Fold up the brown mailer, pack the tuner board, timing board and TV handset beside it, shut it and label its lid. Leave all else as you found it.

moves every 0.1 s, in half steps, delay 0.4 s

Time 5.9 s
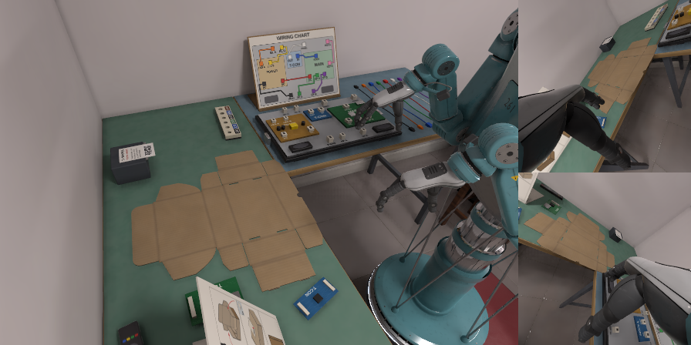C543 R592628438500600500401500510096t515488623i521606624m504606625e658635450 L588633365500600500599500490096t515512623i521394624m504394625e652637333

hold
B503499503
B510495510
B520491519
B531487529
B540483538
B547480544
B553478549
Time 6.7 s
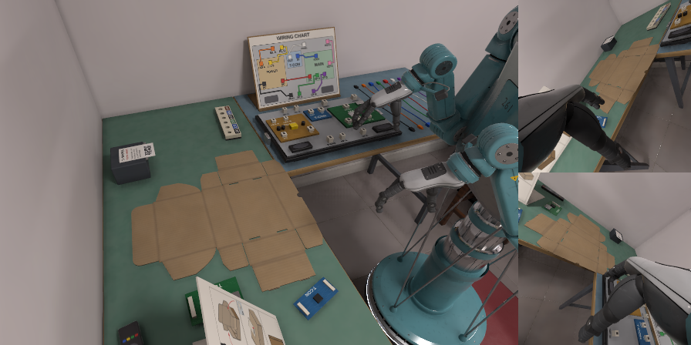C543 R587627438500600500400500507096t515488623i521606624m504606625e652635452 L585633364500600500600500493096t515512623i521394624m504394625e650637334

B557477554
B559476556
B559476556
B558477554
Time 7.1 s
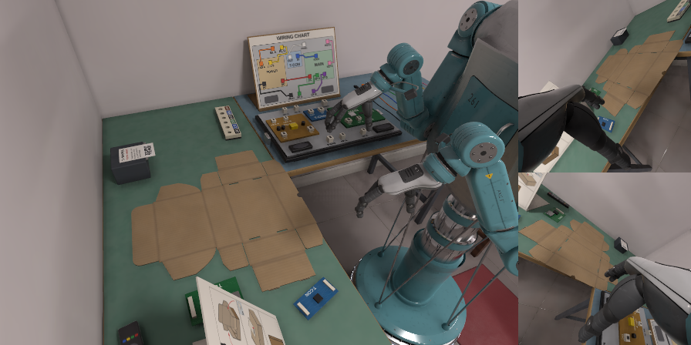C543 R563627435500600500400500494096t515488623i521606624m504606625e625635457 L570633361500600500600500506096t515512623i521394624m504394625e639637340

B554478551
B549480547
B542483541
B534486533
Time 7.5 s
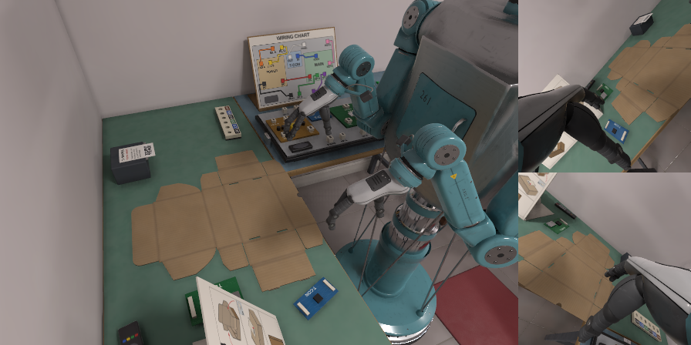C543 R532628425500600500403500477096t515488623i521606624m504606625e590635458 L552633354500600500597500524096t515512623i521394624m504394625e623637345

B525489523
B515493514
hold
hold
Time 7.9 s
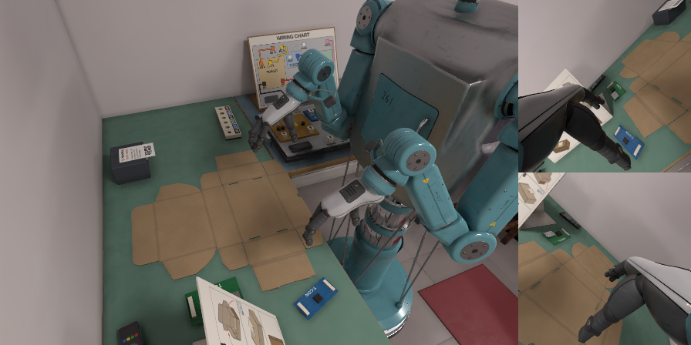C543 R511628415500600500407500465096t515488623i521606624m504606625e564635455 L540633347500600500593500536096t515512623i521394624m504394625e612637347

hold
hold
hold
hold
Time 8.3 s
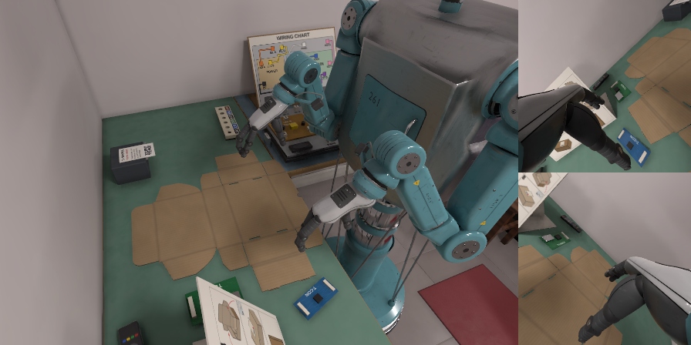C543 R507627412500600500407500462096t515488623i521606624m504606625e559635454 L538633345500600500592500538096t515512623i521394624m504394625e609637347

hold
hold
R500508500e479506519 L500508500e499508506
R500518500e479516519 L500518500e498518512
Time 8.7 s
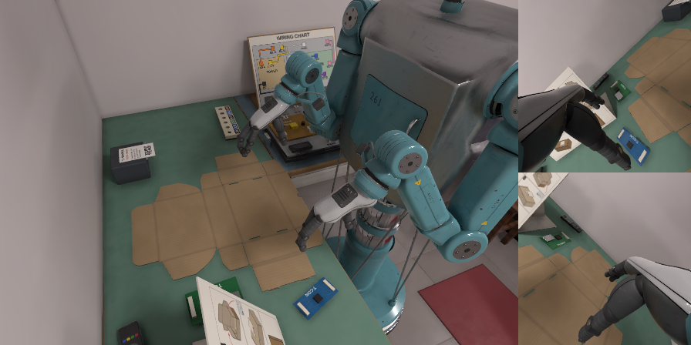C543 R507628412500600500407500462096t515488623i521606624m504606625e559635454 L538633345500600500592500538096t515512623i521394624m504394625e609637347

R498526500e492526503 L500524500e496528512
R500528500e503530490 L498528500e494532511
R500528500e506530489 L500528500e494532511
R500524500e505526491 L500524500e496526512
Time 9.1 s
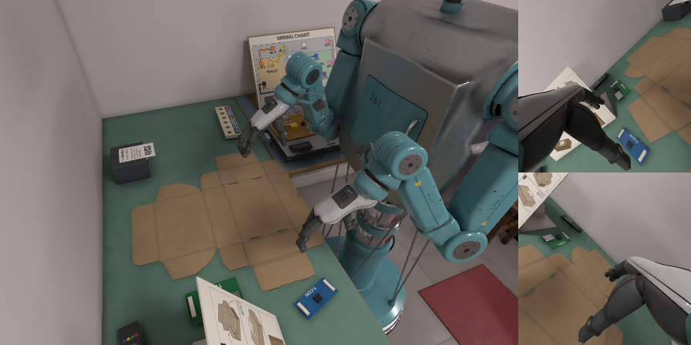C543 R507629412500600500407500462096t515488623i521606624m504606625e557637456 L538635345500600500592500538096t515512623i521394624m504394625e609639349

R500516500e503516492 L500516500e498518512
Le499508510
R500500500
L502500500
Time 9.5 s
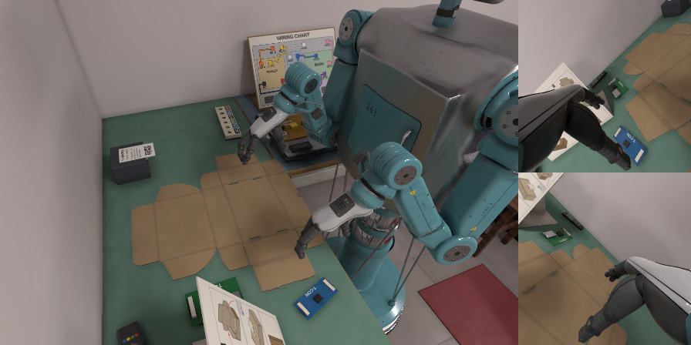C543 R507635412500600500407500462096t515488623i521606624m504606625e558643455 L538641345500600500592500538096t515512623i521394624m504394625e609645351

hold
hold
hold
Lm500502500
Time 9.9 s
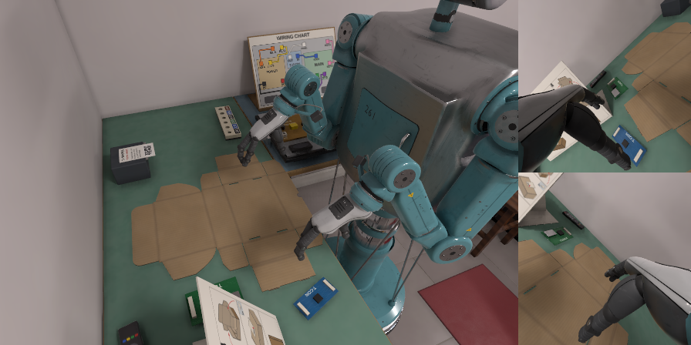C543 R507636412500600500407500462096t515488623i521606624m504606625e558644454 L538641345500600500592500538096t515512623i521394624m504394625e608646352

Li498500500m500519499
Li496500500m500544485
Li495500500m501556462
Li496500500m502544456
Lm502520467
Lm501505485
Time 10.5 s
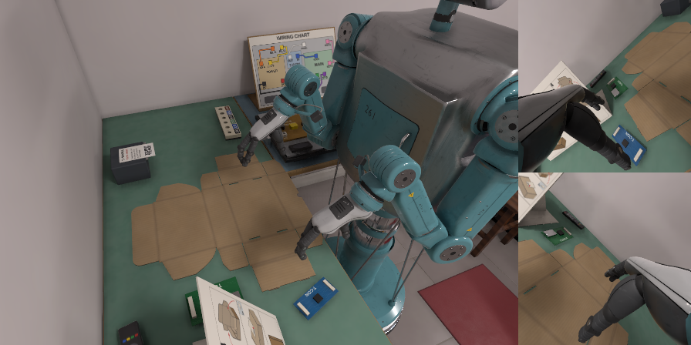C543 R507636412500600500407500462096t515488623i521606624m504606625e558644454 L538641345500600500592500538093t515512623i519394624m504414623e609646352

Lm500502493
Lm500500495
Rm500498500 Lm500500496
Ri498500500m500481499
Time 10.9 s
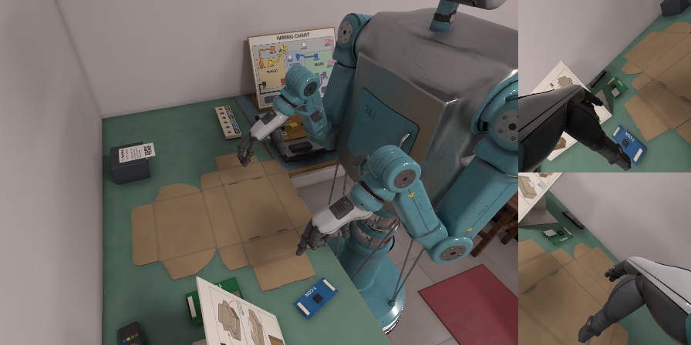C543 R507636412500600500407500462096t515488623i521606624m504606625e558644454 L538641345500600500592500538072t515512623i516395624m506456579e609646352

Ri496500500m500456485
Ri495500500m501444462
Ri496500500m502456456
Rm502480467
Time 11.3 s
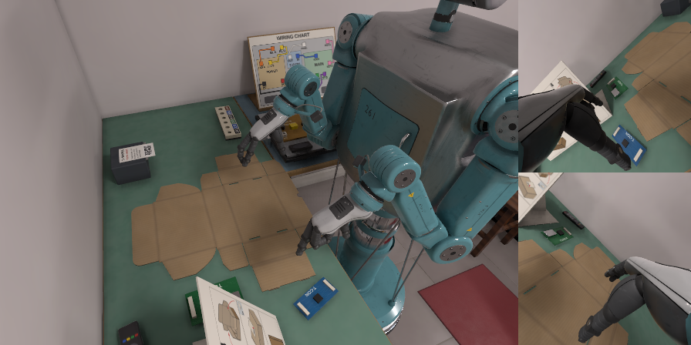C543 R507636412500600500407500462096t515488623i521606624m504602625e558644454 L538641345500600500592500538072t515512623i516395624m506456574e609646352

Rm501495485
Rm501498493
Ri499497501m500500495 Li500503501
R495508509500492500500t500506501i500489501m500500496e497504522 L496506501500510500500t500494501i500511501e506500487
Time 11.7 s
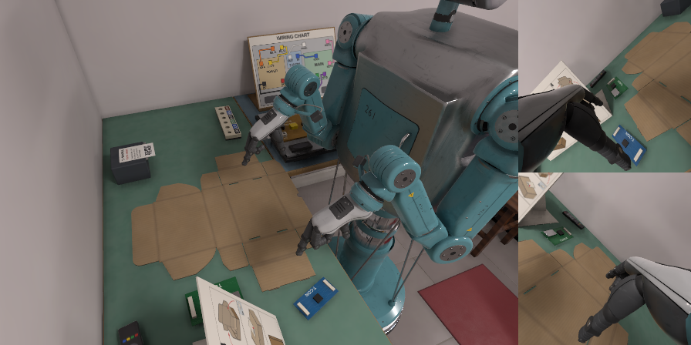C543 R507636412500600500407500462072t515488623i516605624m506544583e558644454 L538641345500600500592500538072t515512623i516395624m506456574e609646352

R487518524498480500500t500511502i500484500e490506557 L490516501500524502500t500489502i500516500e517498462
R478532543498464502500t500512501i500487497e482506603 L482526502501540504500t500488501i500514496e530492427
R470544559498452502500t500511500i500489490e476496646 L477534503503552504500t500489500i500512489e533486418
R465550568496444501500t500510494i501489483e485484653 L475538503503560504500t500490494i500511484
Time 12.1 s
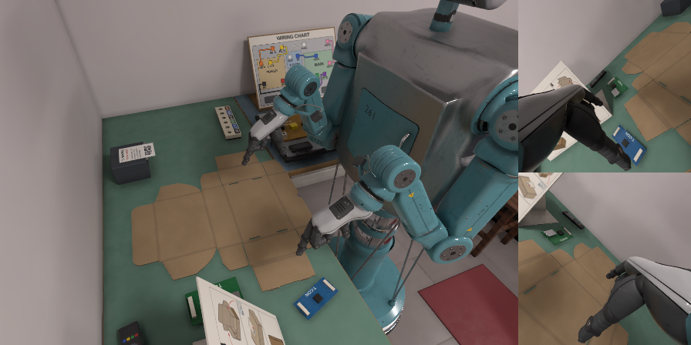C543 R506636413500600500408500460069t515489623i515602625m506544575e558645456 L538642345500600500593500536069t515511623i516398625m506456574e609646351

R464550572494442499500t500511488i500495491e501476631 L473538504503564504500t500489487i500504492
R464550572494442501500t500512483i500497492e504472603 L473536502503564504500t500488483i500503492
R462550570494442501500t501509494i500497499e499470585 L473536502503564504500t501491494i500503498
R462550570494442501500t500509501i502488494m500500497e489468567 L473538502503562506500t500490501i502512494m500500497
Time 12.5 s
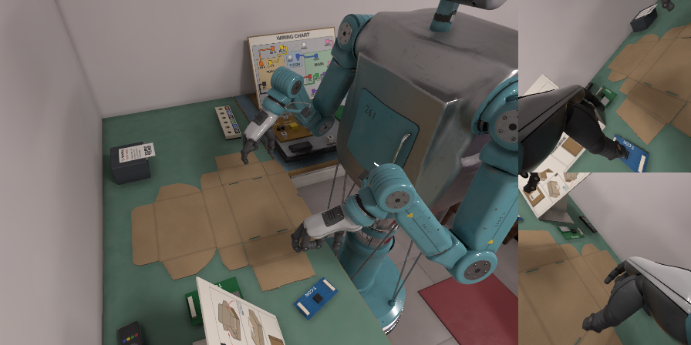C543 R500645424499600499426498433044t515504624i516582616m506544574e554644482 L533649346498600501600502501044t515496624i516418615m506456574e615644337

R462550572496442501500t500501497i500499498m500499500e479468554 L473540502503562506500t500499497i500500499m500501500
R462550572496442503500t499503496i500497498m500500499e468468540 L473542502501562504500t500496495i501503498m500500499
R460550569496442503500t500497494i499506501m500500502e458470525 L472544500501562504500t500504495i499494501m500500502
R463550568496442501500t500498497 L472546500503562504500t500503497
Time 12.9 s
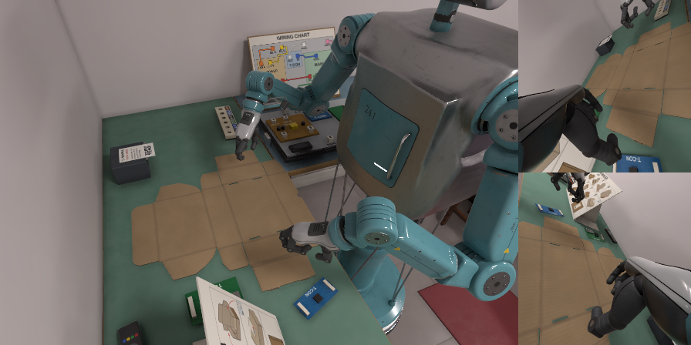C543 R493656439500600495461495408029t516516613i516576609m506544574e553638501 L528657347497600504590505456028t516484613i516424608m506456574e614641327

R463550568496444501500 L472548498503562504500t500503499
R468542560496452501500 L476542499501556504500
R476532545498462502500 L482534500501544504500
R486520528500476502500 L490522499499526504500
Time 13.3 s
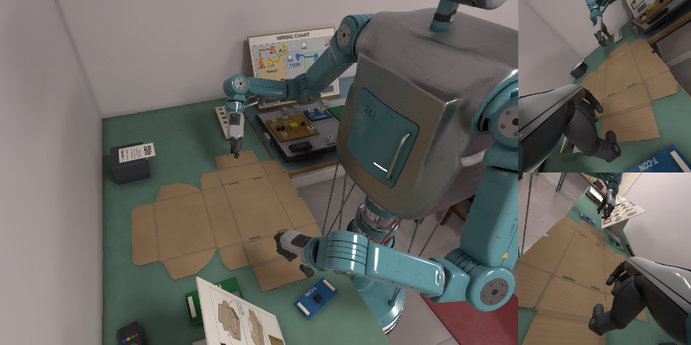C543 R485667454502600491502491400029t516517608i516577608m506544574e545631507 L522666347497600508561508421029t516483608i516423607m506456574e604637321

L496510497500510502500
R500502502
hold
hold
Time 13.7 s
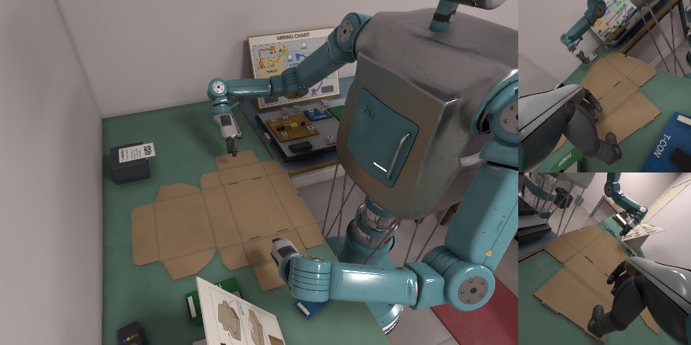C543 R480674464504599489530489405030t516516607i516578608m506544574e535626506 L518673347497599510532510406030t516484607i516422608m506456574e594633321

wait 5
R501520510 L501522504500502500500
R501540520 L503542506
R501544520 L503546506
R502538514 L504538503
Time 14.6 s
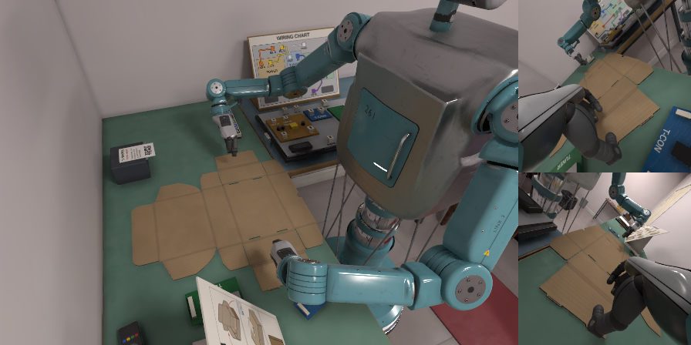C543 R480674464503599490531489405030t516516607i516578608m506544574e535626506 L518674347497599510531511406030t516484607i516422608m506456574e594633321

R501530506 L502530500
R500524502 L500524500
R500514500 L500514500
R500510500
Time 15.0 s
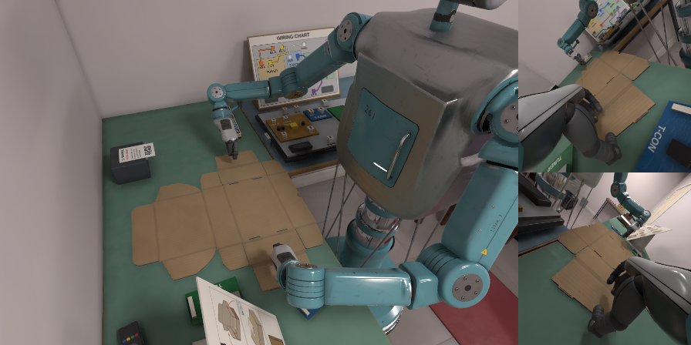C543 R480681468504599490531489405030t516516607i516578608m506544574e535627505 L518681348497599510530511405030t516484607i516422608m506456574e594634323

Lt499501500
hold
Rt499498501
R500508500 L500510502
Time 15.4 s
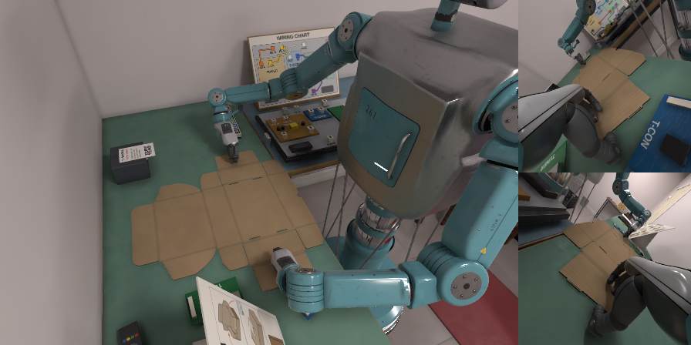C543 R480684468503599490531490405030t516516607i516578608m506544574e535627504 L518684348496599509531510405030t516484607i516422608m506456574e594634323

R500506498 L499508504
R501504496t499498500 L497508506t499502501
R503504492 L497506510
R503504490 L496506512
R503504490 L496508512
R503504492t499500500 L497508510t499500500
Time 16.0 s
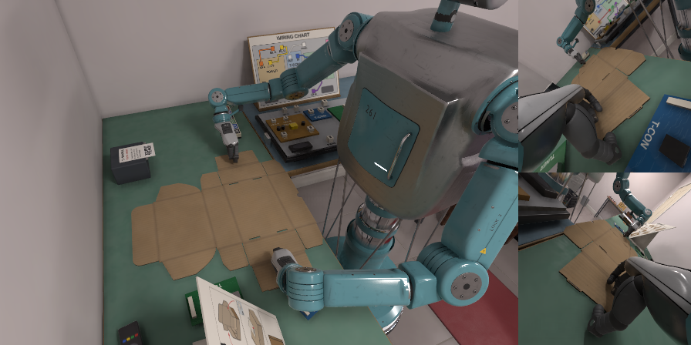C543 R480684468503600491530490405030t516516607i516578608m506544574e535627504 L518684348497600509531509405030t516484607i516422608m506456574e594635323

R503504494 L499508508
R501500494 L499504508t499499500
R501496496 L499500506
R501492496t500501500 L499496506t499498499
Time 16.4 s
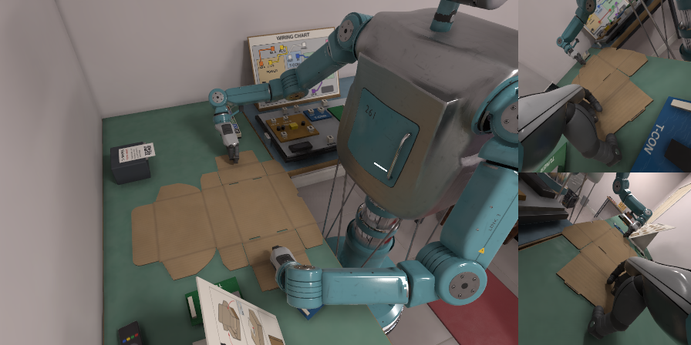C543 R480684467503599490531490405031t515515607i516578608m506544574e536628504 L518684349497600509531510405032t516486608i516422608m506456574e593635324

R501488496t500502499 L499490506
R503490494 L499490506
R503494494t500503499 Lt500497499
L499496506
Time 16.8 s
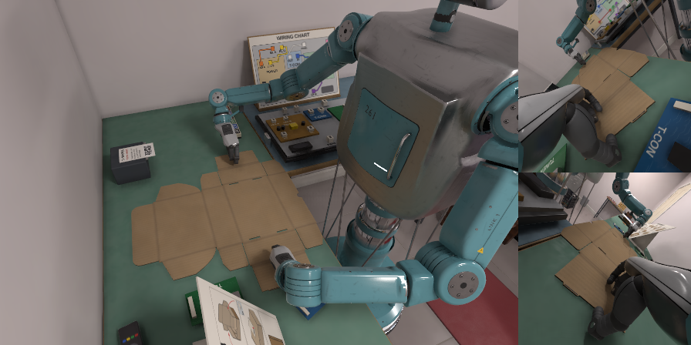C543 R481684466503599490530490405032t515513608i516578608m506544574e536628504 L518683349497600509531510405032t515486608i516422608m506456574e593635324

Rt500504498 Lt500496498
L499498506
Rt500505498
R500502498t499504498 L499502504
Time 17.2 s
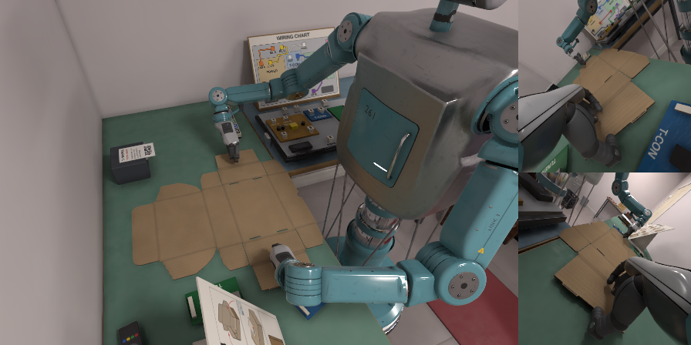C543 R481682466503599490531490405033t516513608i516578608m506544574e536627505 L518682350497599510531510405032t516486608i516422608m506456574e594635324

R498504500t499504498 L500504502
R498506502t499504498 L500506498t499497498
R497508504 L501506496
R497510504t499502498 L501508496
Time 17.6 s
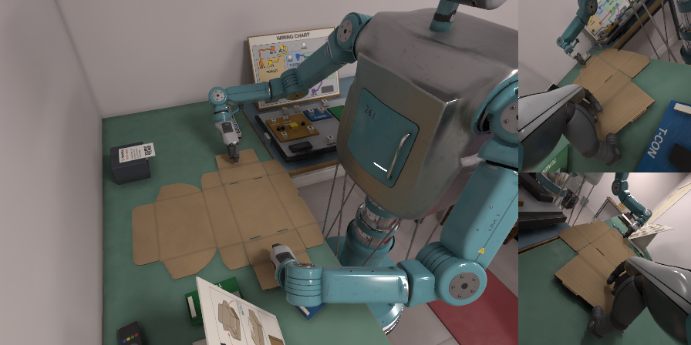C543 R481682467503599490530490405031t517514608i516578608m506544574e536627505 L518682349497599510531510405031t516485608i516422608m506456574e594635324

R500510502 L500510498
R501506496t499499500 L500508502t499501500
R503504492 L499506506
R503504490t499498500 L497506510t499502500
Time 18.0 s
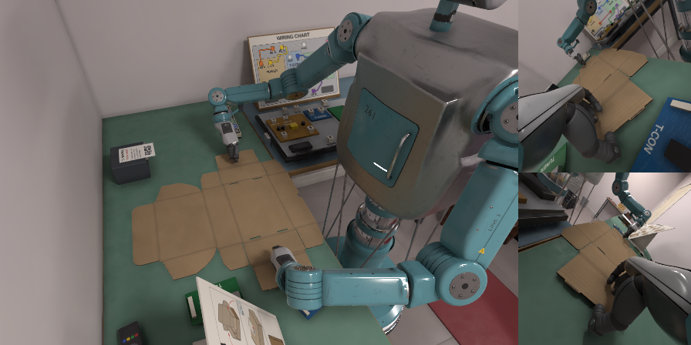C543 R480684468503599490531489405028t516518606i516578608m506544574e535627504 L518684348497599510531511405028t516482606i516422608m506456574e594635324

R504504488t499498500 L496506512t500502500
R504504488 L496508512
R504504488 L496508512
L498506512
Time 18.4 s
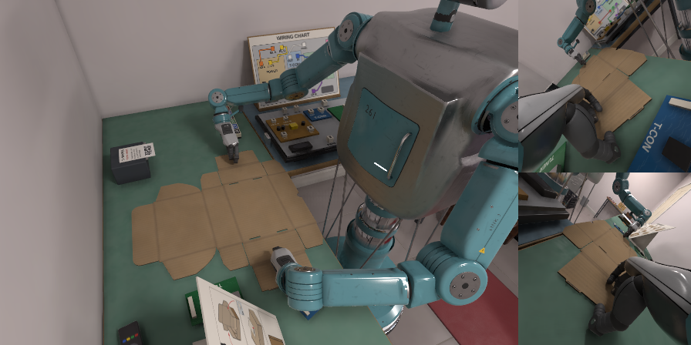C543 R480684467503599490530490405029t516517606i516578608m506544574e536627504 L518684349497599509531510405029t515483606i516422608m506456574e594635324

R503504490t500501499
R503500492t500502499 L499502510
R503496492 L499500510t499498499
R503492492 L499494510
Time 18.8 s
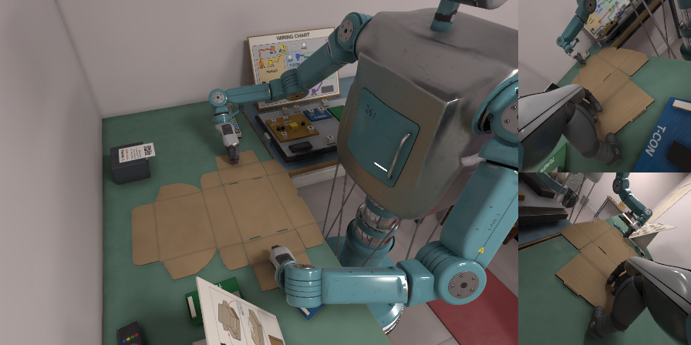C543 R481684466503600491530490405032t515514607i516578608m506544574e536628504 L518684349497600509531509405031t516486607i516422608m506456574e593635324

R501488492t500503498 L499490510t499497499
R503484490t499504498 L499484510
R504482488 L496480512t499496498
R504480486t499505497 L496478514
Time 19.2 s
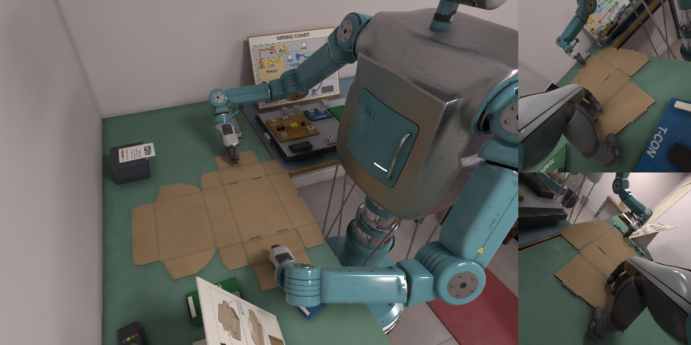C543 R481684466503600491530490405033t516513608i516578608m506544574e536628505 L518684350497600509531510405032t516486608i516422608m506456574e593635324

R504478484 L496478518t499495497
R506478483 L495476520t498494497
R507478479t498505497 L495474524
R509478475t498505497 L492476527t498493496e490504513
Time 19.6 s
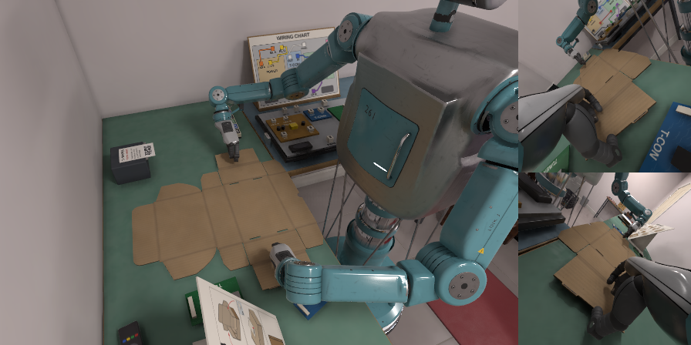C543 R481680466503600491530490405033t516513608i516578608m506544574e536627506 L518680350497600509531510405033t516487608i516422608m506456574e593634323

R510480471t498506497 L492478531
R510484469 L489480535
R507484475t499501499 L490482527
R507480477t501496501 L493478523t501503501
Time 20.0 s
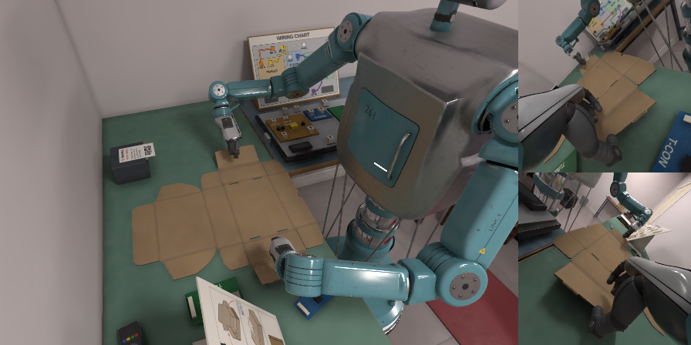C543 R481675464503600491530491405032t517514607i516578608m506544574e537627507 L517675351497600509531509405032t516487608i516422608m506456574e593634323

R509482475t501495502 L493482523t501505502
R508484473 L491486525
R507488475 L490488527
R506492483 L493492519
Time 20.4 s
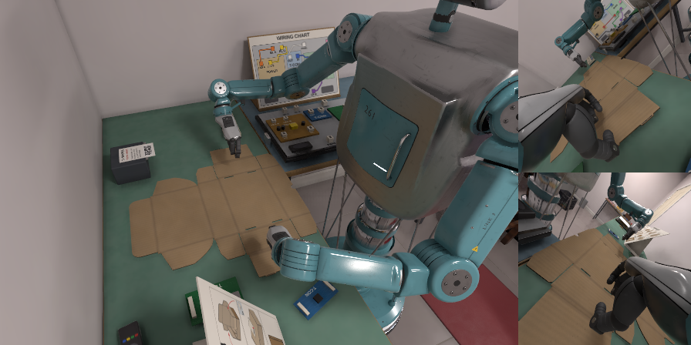C543 R483671459503599490530490405026t515520605i516578608m506544574e537628506 L515671357497599510531510405025t514479605i516422608m506456574e590634326

hold
R496506514 L506504485
R489512535 L513512465
R486514547 L516516454
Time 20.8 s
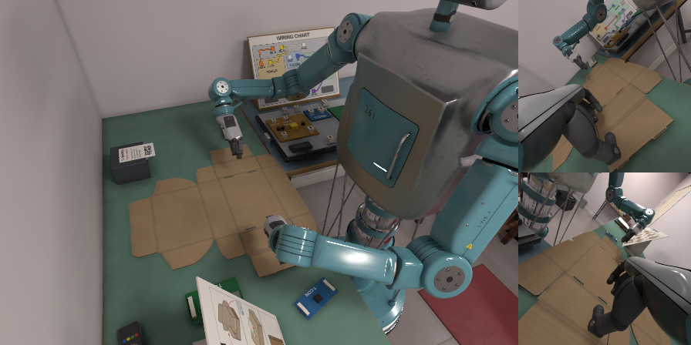C543 R485668453503599490531490405030t516516607i516578608m506544574e537628505 L513668363497599510530510405030t515484607i516422608m506456574e588634328

R483512548 L517514452
R486504541 L514502459
R490490531 L508490469
R494474517 L504474484
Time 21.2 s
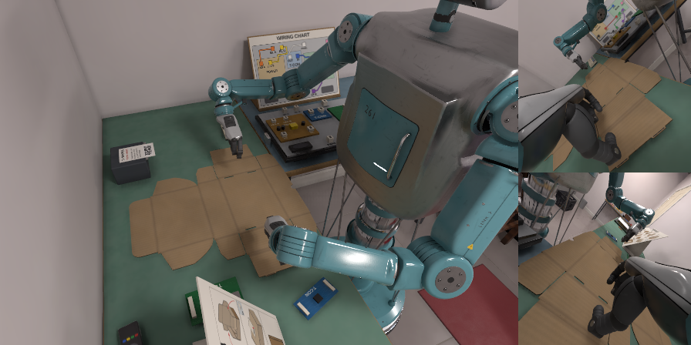C543 R484669457503599490530489405030t516515607i516578608m506544574e537627506 L515669359497599510530511405030t515484607i516422608m506456574e591634325

R498462502 L499462496
R494462483502504500500 L487462504
R486470468502512500500 L470470510500496500500
R483492449502532498500 L446490515500482500500
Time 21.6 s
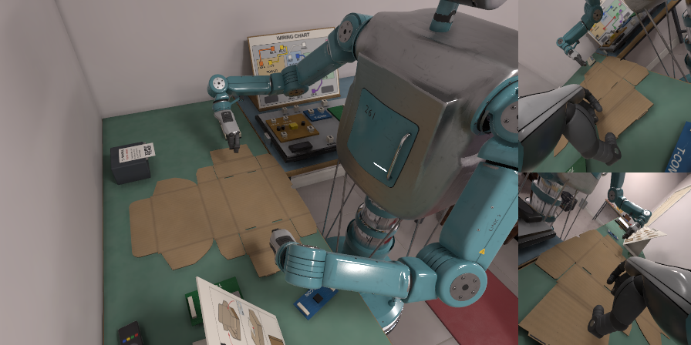C543 R481669465503599490531489405030t516515607i516578608m506544574e536625509 L517669351497599510531511405030t515484607i516422608m506456574e593633321

R484512437504552499500 L423510516500466500500
R485522429504564499500e533540468 L412518521500456500500
R484520427504566499500e533542462 L410522524500452500500
R486522427504566499500e530540458 L417534519500452500500e469490518
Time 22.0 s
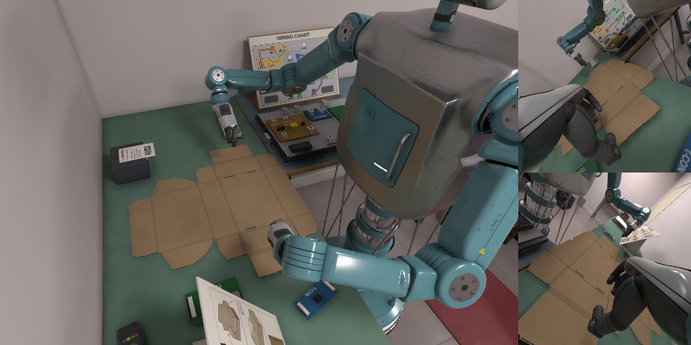C543 R479662461502600491524490403030t516515607i516578608m506544574e535625507 L513662352496599510533511406030t515484607i516422608m506456574e587631323

R485522429504564499500e529538451 L430548511500452502500e481490508
R486522427504564501500 L454550498498462502500e494500511
R484522427504566501500 L476542495500474502500
R484522427504566499500 L490526497500486502500
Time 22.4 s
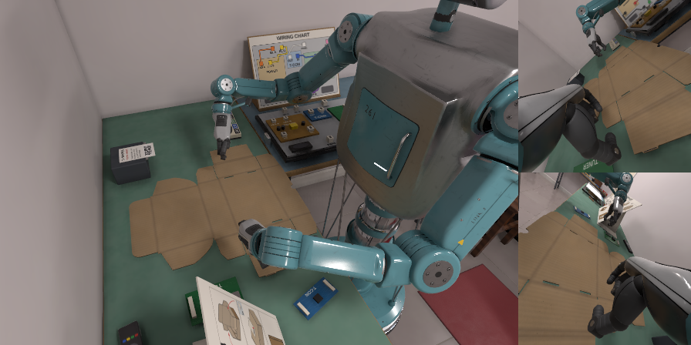C543 R475666446501600494479494402030t516515607i516578608m506544574e541633500 L495666357495599509560510421030t515484607i516422608m506456574e579630329

R485520429504564499500
R488516440504554501500e510516427
R492514455504540501500e500506454
R493508475504522501500e497500477
